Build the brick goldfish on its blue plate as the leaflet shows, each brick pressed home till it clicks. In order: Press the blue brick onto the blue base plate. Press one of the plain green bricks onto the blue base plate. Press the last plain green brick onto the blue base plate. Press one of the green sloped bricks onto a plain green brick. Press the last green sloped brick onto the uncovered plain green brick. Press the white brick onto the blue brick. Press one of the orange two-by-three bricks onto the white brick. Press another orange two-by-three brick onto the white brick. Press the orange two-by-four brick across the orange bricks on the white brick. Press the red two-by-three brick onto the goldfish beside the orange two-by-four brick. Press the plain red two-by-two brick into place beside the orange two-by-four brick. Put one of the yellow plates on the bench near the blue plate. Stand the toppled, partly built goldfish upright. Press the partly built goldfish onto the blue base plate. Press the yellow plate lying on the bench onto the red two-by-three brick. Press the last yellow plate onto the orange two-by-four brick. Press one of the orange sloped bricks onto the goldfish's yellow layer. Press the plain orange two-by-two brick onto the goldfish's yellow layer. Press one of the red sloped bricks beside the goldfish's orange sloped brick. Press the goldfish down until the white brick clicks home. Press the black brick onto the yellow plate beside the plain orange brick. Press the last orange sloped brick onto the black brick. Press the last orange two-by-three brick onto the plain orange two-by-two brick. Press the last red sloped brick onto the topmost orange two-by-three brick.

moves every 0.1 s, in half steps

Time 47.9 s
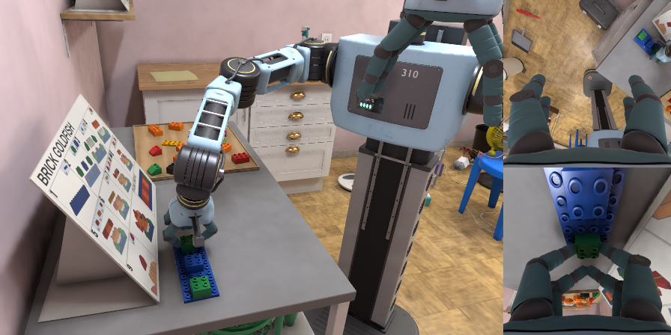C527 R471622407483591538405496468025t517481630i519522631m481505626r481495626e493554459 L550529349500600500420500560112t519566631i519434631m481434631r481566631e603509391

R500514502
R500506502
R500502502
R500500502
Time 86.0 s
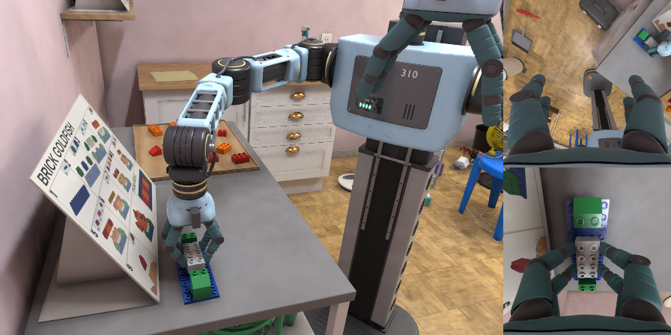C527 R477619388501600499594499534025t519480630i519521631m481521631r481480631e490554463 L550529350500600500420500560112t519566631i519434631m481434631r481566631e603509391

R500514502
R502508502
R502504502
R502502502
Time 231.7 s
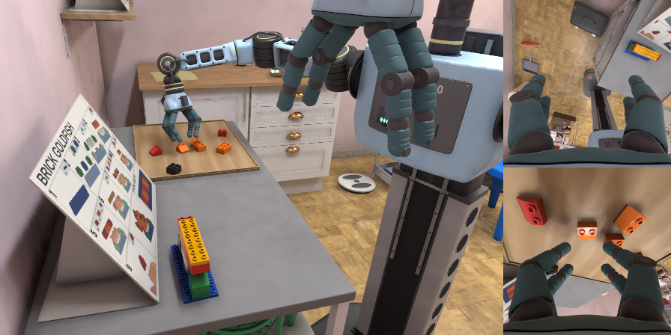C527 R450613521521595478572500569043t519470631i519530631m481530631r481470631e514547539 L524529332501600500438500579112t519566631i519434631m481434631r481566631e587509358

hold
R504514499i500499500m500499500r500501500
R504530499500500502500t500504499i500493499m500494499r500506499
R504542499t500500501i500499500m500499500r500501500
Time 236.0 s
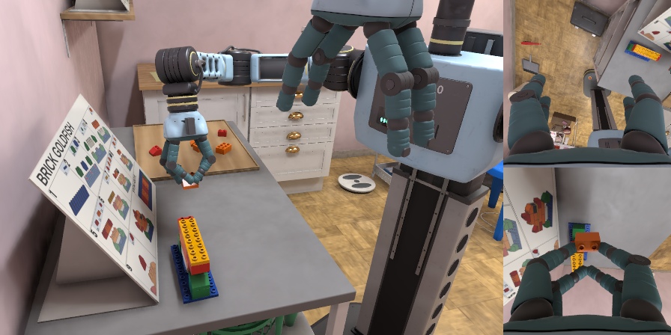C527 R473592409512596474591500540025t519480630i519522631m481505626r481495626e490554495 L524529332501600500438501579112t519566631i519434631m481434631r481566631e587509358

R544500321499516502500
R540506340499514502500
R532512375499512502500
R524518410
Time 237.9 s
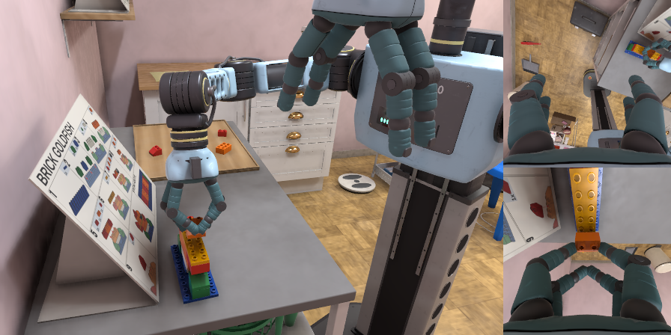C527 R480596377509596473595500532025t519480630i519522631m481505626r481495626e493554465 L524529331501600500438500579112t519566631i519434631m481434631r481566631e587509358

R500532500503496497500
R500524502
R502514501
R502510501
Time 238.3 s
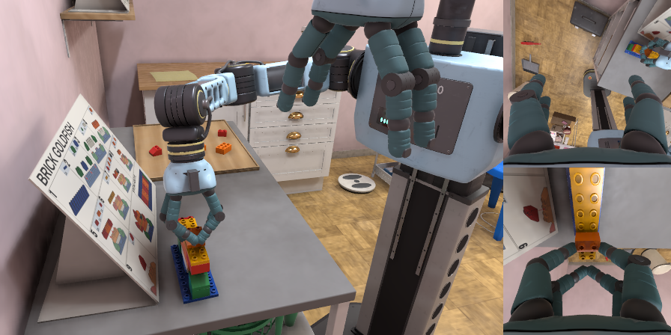C527 R480601376511596475594498534025t519480630i519522631m481505626r481495626e493556464 L524529331501600500438500579112t519566631i519434631m481434631r481566631e587509358

R502508501
R501512504
R501518504
R499522504
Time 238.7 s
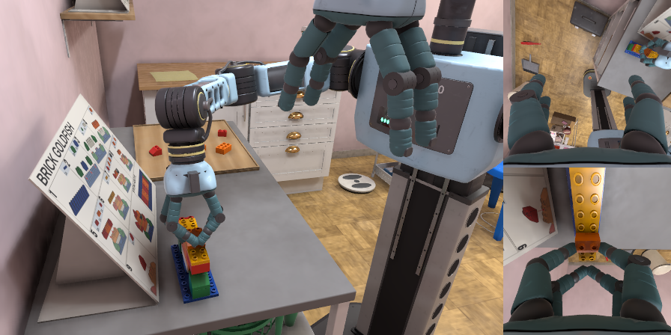C527 R480601377511596475594498534025t519480630i519521631m481505626r481495626e493557465 L524529331500600500438500579112t519566631i519434631m481434631r481566631e587509358

R499524502
R499522504
R499520504t500520493i500467483
R500512502t500521492i500468485
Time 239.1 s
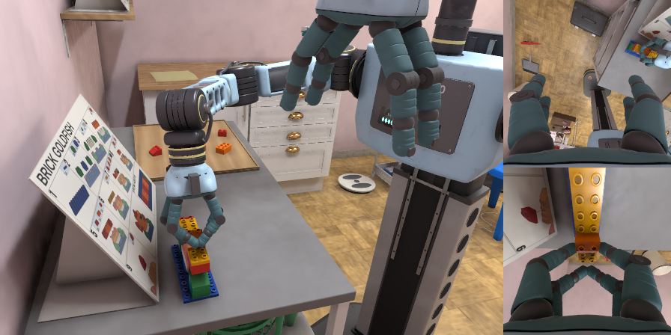C527 R480602377511596475594498534025t518480630i519521630m481505626r481495626e493557464 L525529331500600500438500579112t519566631i519434631m481434631r481566631e587509358

R500506502
R500500502
R502498501
hold
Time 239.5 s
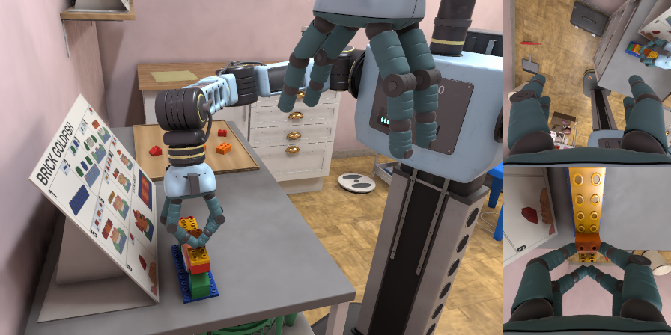C527 R480602377511596475594498534025t518480630i519522631m481505626r481495626e493557464 L524529331501600500438500579112t519566631i519434631m481434631r481566631e587509358

hold
R502500501
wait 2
Rt500511496i500483494m500492496r500508496
R502498501t499500500i500501500m500501500r500501500
Rt500498500i500502500m500502500r500498500
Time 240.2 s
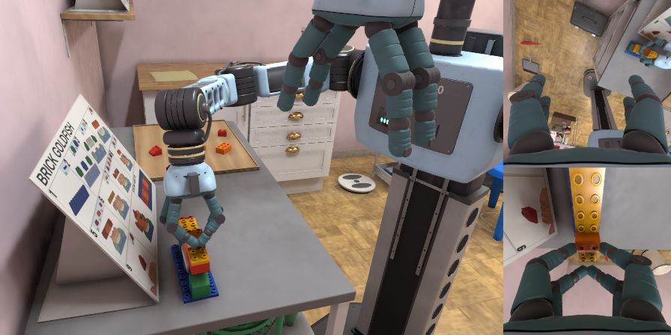C527 R480602377511596475594498534028t518479630i519523631m481507626r481494626e493557464 L524529331501600500438500579112t519566631i519434631m481434631r481566631e587509358

R502496501t500496500i500504500m500504500r500496500
R502488501t501490500i500509500m500514502r500485502
R501476504t501490501i500509500m500517504r500482504
R501450514t500495501i500504500m500516504r500483504
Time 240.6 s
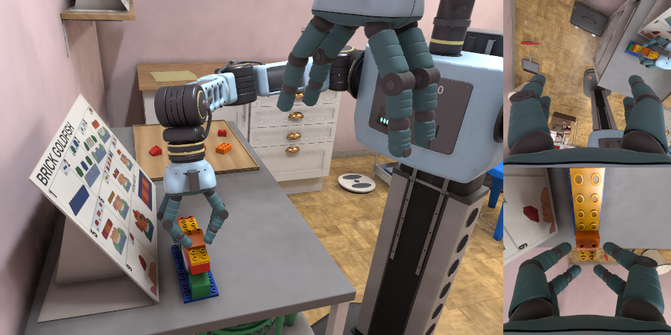C527 R480600377511596475594498534045t519469631i519531631m481520629r481480629e493556465 L524529331501600500438500579112t519566631i519434631m481434631r481566631e587509358

R498426533500498500500m500511502r500489502
R494422578498494500500t500501500i500499500m500507501r500493501
R489434626496490499500i500499500r500496501
R484456666496488499500m500503501
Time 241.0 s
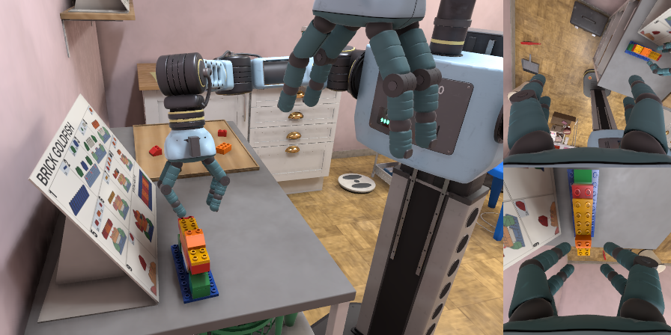C527 R479589388511596473593499537045t519470631i519531631m481529630r481471631e490553473 L524529331500600500438500579112t519566631i519434631m481434631r481566631e587509358

R480478687495486497500
R480494696495484497500r500499500e514502680
R480506696495484495500e532498677
R482514695497484495500
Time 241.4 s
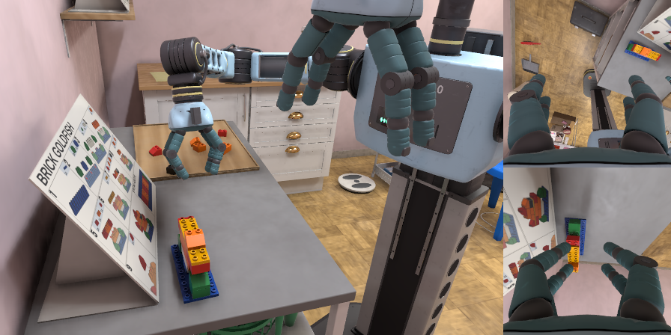C527 R475588418514595471590500543044t519470631i519531631m481530631r481470631e491553501 L524529332501600500438500579112t519566631i519434631m481434631r481566631e587509358

R482518695497484495500
R482522695497484497500
R482526695497484497500
R482530693497484497500
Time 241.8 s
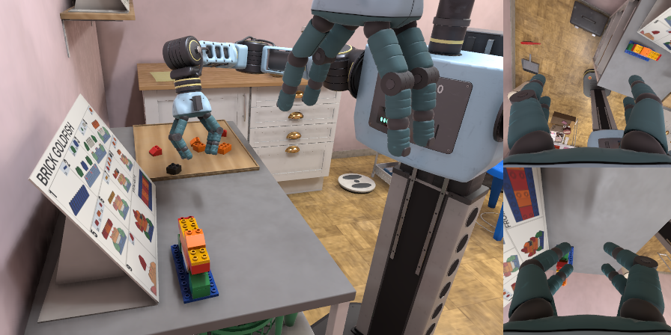C527 R472592447518593469586500551044t519470631i519531631m481530631r481470631e502551525 L524529332501600500438500579112t519566631i519434631m481434631r481566631e587509358

R482532693495484497500
R482534693495484497500
R482536693495484497500e577472566
R481538691497484497500
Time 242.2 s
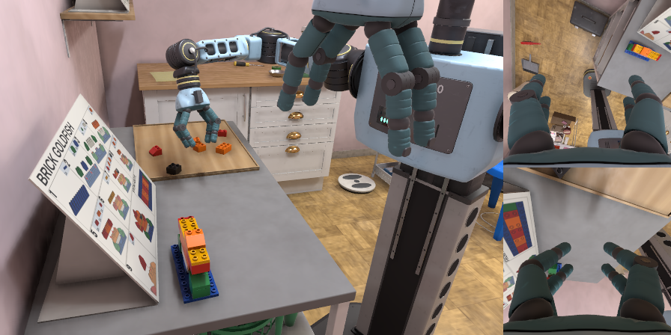C527 R468597477522592468582500558044t519470631i519531631m481530631r481470631e516545540 L524529332501600500438500579112t519566631i519434631m481434631r481566631e587509358

R481542691497486497500
R481546691497486497500
R480548687495486497500
R484550674497486497500
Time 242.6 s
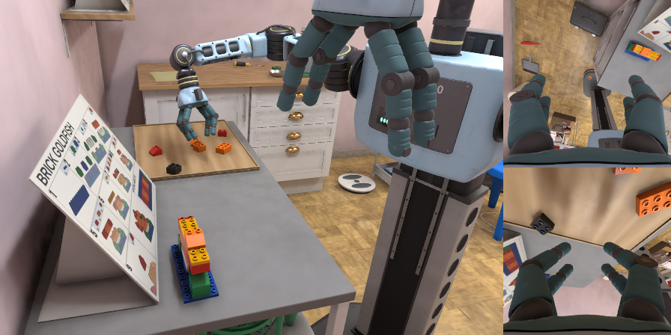C527 R465604505527591467577500564044t519470631i519531631m481530631r481470631e523543545 L524529332500600500438500579112t519566631i519434631m481434631r481566631e587509358

R485550656498488499500
R492546621500490498500
R494538586
R497526550
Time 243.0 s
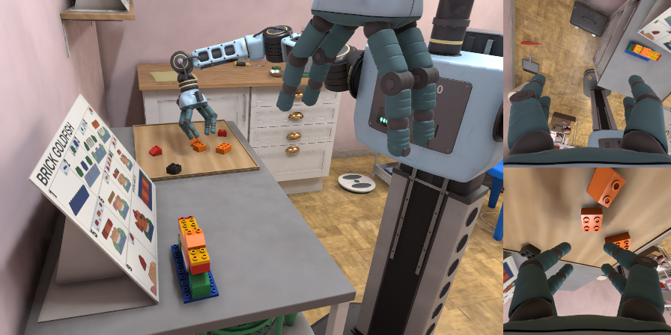C527 R463611524530590467574500567044t519470631i519531631m481530631r481470631e522543544 L524529332501600500438500579112t519566631i519434631m481434631r481566631e587509358

R500514525502498501500
hold
hold
hold
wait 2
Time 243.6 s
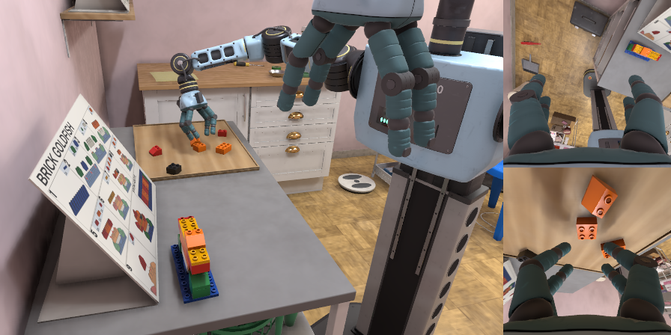C527 R463612526529590468573500568044t519470631i519531631m481530631r481470631e521544544 L524529332501600500438500579112t519566631i519434631m481434631r481566631e587509358

hold
R503498497
hold
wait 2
R504514499t500501500m500499500
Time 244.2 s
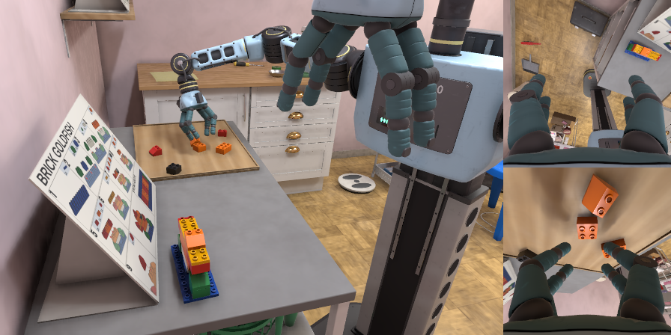C527 R463612526529590468573500568044t519470631i519531631m481530631r481470631e521544544 L524529332501600500438500579112t519566631i519434631m481434631r481566631e587509358

R504530501t500505499i500494499m500493499r500506499
R502544501t500502500i500498500m500498500r500502500
R502546500t500505499i500492499m500492499r500508499
R502536500t500499500i500500501m500501500r500499500
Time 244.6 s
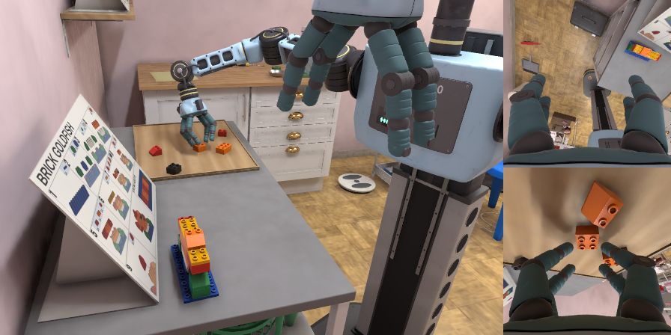C527 R463619526530590468573500568035t519474631i519526630m481525631r481475630e520545543 L524529332501600500438500579112t519566631i519434631m481434631r481566631e587509358

R504522499m500502500
R504510499r500497501
Ri500502500
hold
hold
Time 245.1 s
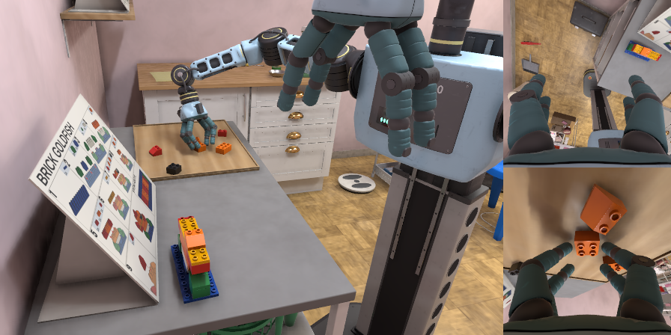C527 R463621526529590468573500568039t519472631i519528631m481528631r481472631e519545543 L524529332501600500438500579112t519566631i519434631m481434631r481566631e587509358

Rt500505500i500494500m500495500r500506500
Rt500511500i500488500m500488500r500512500
Rt500511500
Rt500504499i500492498m500493498r500508498
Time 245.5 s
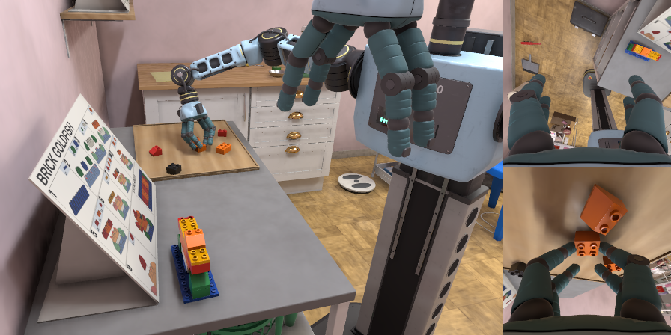C527 R463621526529590468573500568028t519479632i519523632m481518631r481482631e519545543 L524529332501600500438500579112t519566631i519434631m481434631r481566631e587509358

Rt500510496i500481492m500485494r500516493
Rt500518492i500470485m500476488r500524487
Rt500520491i500469484m500478488r500523487
Rt500523491i500467484m500484491r500516491
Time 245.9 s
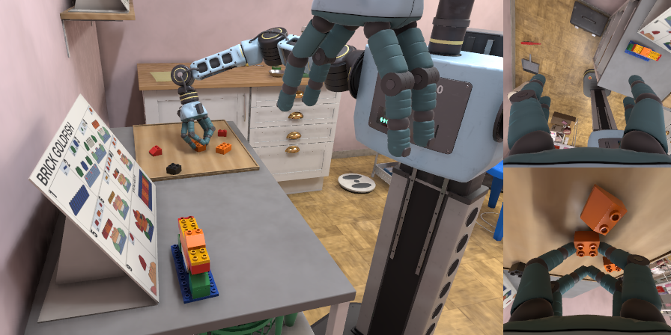C527 R463621526529590468573500568025t519479630i519521631m481506625r481495625e519545543 L524529332501600500438500579112t519566631i519434631m481434631r481566631e587509358

Rr500515492
Rm500485492
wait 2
R503474495
R505448485
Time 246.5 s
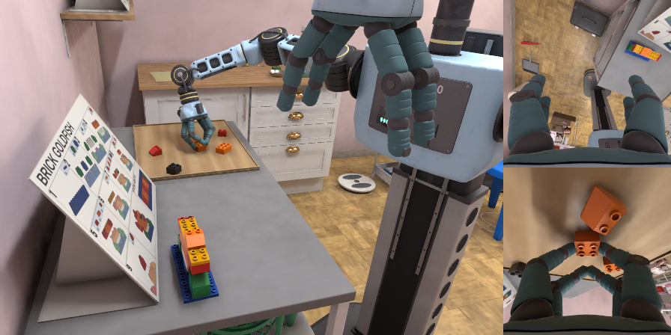C527 R463621526529590468573500568025t519480630i519521631m481506626r481495626e519545543 L524529332501600500438500579112t519566631i519434631m481434631r481566631e587509358

R508420449500504500500
R513408408500508500500e522490513
R518412368500512500500
R521422343500514500500
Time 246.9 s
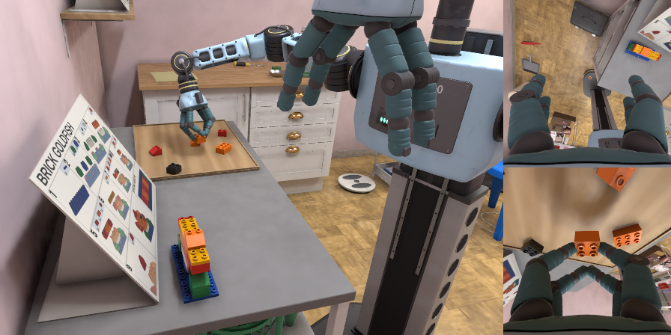C527 R464608515528590468576500565025t519480630i519521631m481506626r481495626e523543545 L524529332501600500438501579112t519566631i519434631m481434631r481566631e587509358

R521436329498514500500
R521446320498514499500
R522454316498514499500
R524460314498516499500
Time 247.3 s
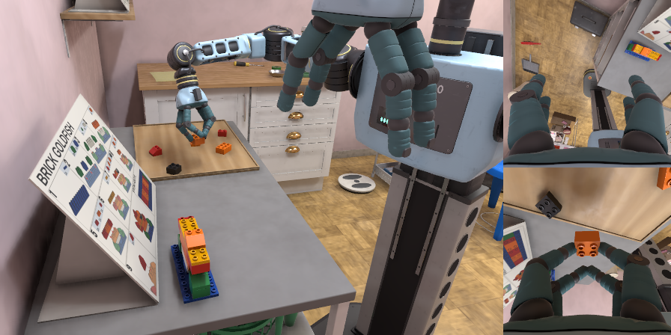C527 R466600488525591466580500560025t519480630i519521631m481506626r481495626e520544543 L524529332501600500438501579112t519566631i519434631m481434631r481566631e587509358

R525464311498516500500
R525468311498516500500
R525472311498516500500
R523476310498516500500
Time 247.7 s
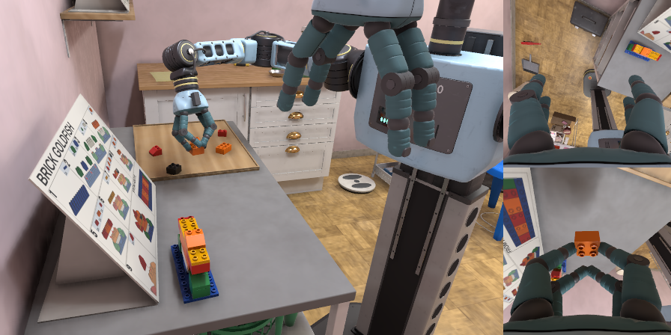C527 R470595459523591464585500553025t519480630i519521631m481506626r481495626e510548535 L524529332501600500438501579112t519566631i519434631m481434631r481566631e587509358

R523480310498516500500e416532395
R525482309498516500500
R525484309498516500500
R525486309498518500500
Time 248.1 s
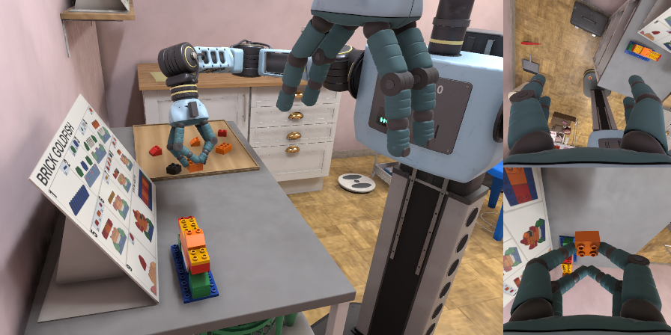C527 R472592431520591463589499546025t519480630i519521631m481506626r481495626e497553518 L524529332501600500438501579112t519566631i519434631m481434631r481566631e587509358

R524490307496518501500
R525496311499516502500
R524502324499516502500
R522506343499514502500
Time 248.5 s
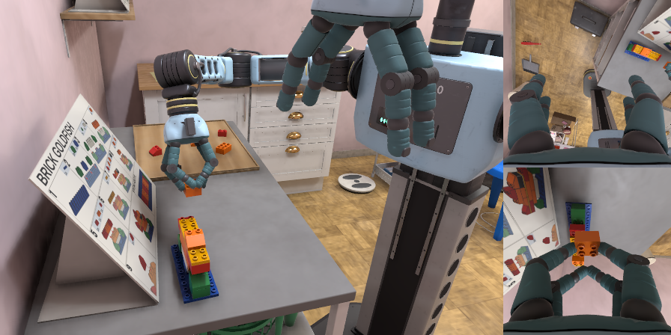C527 R475591402517591461592499538025t519480630i519521631m481506626r481495626e490555495 L524529332501600500438501579112t519566631i519434631m481434631r481566631e587509358

R518512377
R514516412499508502500
R510512448
R506508474
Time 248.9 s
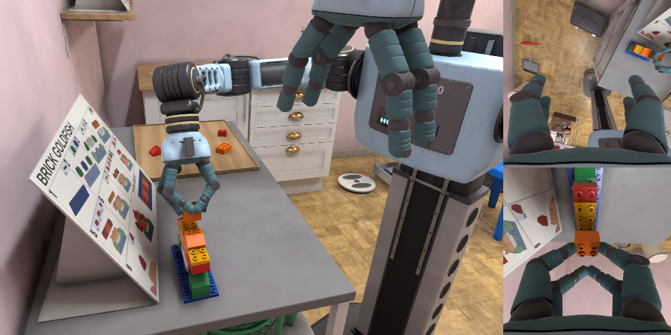C527 R477593386515591460594500534025t519480630i519521631m481506626r481495626e490556481 L524529331501600500438500579112t519566631i519434631m481434631r481566631e587509358

hold
hold
hold
hold
R502504500500500498500
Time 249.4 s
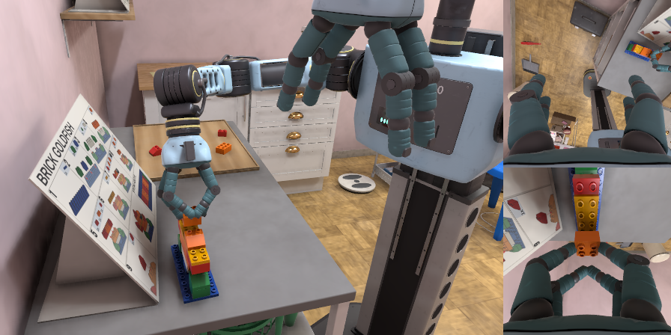C527 R477594384514591460594500533025t519480630i519521631m481506626r481495626e490556480 L524529331501600500438500579112t519566631i519434631m481434631r481566631e587509358

R502510500499500496500
R502520500
R502526500
R502528500
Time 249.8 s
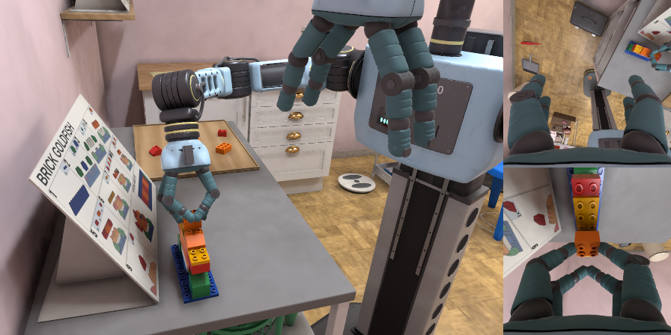C527 R477596384515590460594499533025t519480630i519521631m481506626r481495626e490557480 L524529331501600500438500579112t519566631i519434631m481434631r481566631e587509358

R502524500
R502518500t500521492i500466483
R502512500
R502508501
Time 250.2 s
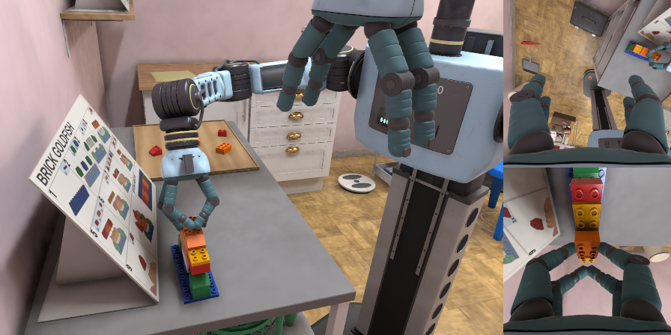C527 R477600384516590460594499533025t519480630i519521631m481506626r481495626e490559480 L524529331501600500438500579112t519566631i519434631m481434631r481566631e587509358

R502508501
R502512501
R502518500
R501522498
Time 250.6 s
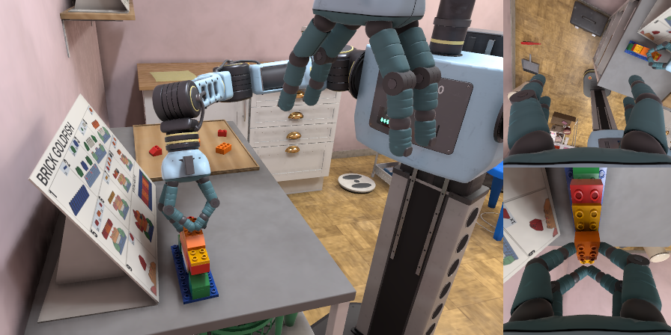C527 R477600384515590459594499533025t519480630i519521631m481506626r481495626e490559480 L524529332500600500438500579112t519566631i519434631m481434631r481566631e587509358

R501524498
R501520498
hold
R502512500500498498500
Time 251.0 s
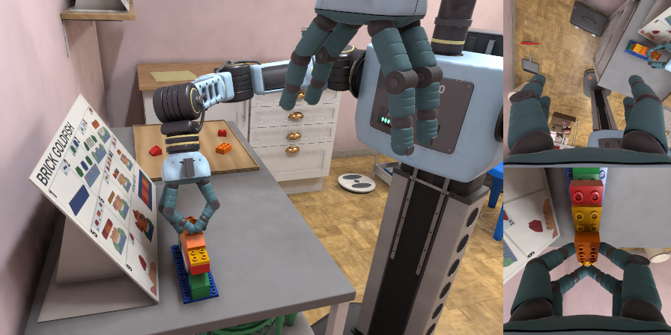C527 R477601384515590459594499533025t518480630i519521631m481506626r481495626e490559479 L525529332500600500438500579112t519566631i519434631m481434631r481566631e587509358

R502504501
R500500502
R500498502
hold
